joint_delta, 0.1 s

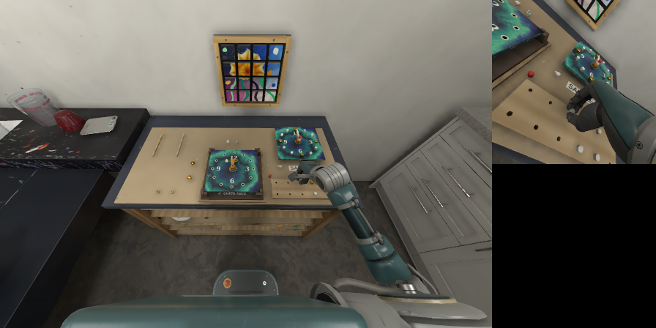R joints 1 37 -11 118 23 -73 26, 479 -236 851, 1 0 -100, 100 -1 1, 3, tips 16 37 123, 23 54 125, 6 55 125, -10 42 56, -22 42 51. Torso joints 742. Base. Head 0 54. Camera 126 -5 1454, 59 0 -81, 0 -100 0

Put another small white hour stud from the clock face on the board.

R502503503491504507495497t500514495i498492497m500492496r500500500l501500500
